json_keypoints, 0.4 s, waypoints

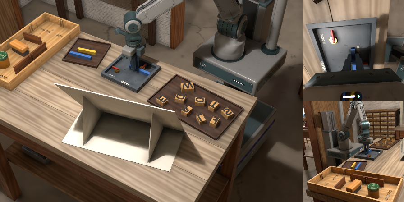R 490 -212 29, 0 0 -100, -100 -9 0, 12. Camera 1512 743 1224, -54 -45 -71, -63 77 -2
{"arm": {"points": [489.7, -212.0, 148.6, 506.1, -211.0, 28.7, 474.4, -213.8, 28.6]}}

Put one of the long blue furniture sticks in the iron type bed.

{"arm": {"points": [489.7, -212.3, 148.5, 513.5, -210.3, 28.6, 466.9, -214.5, 28.4]}}
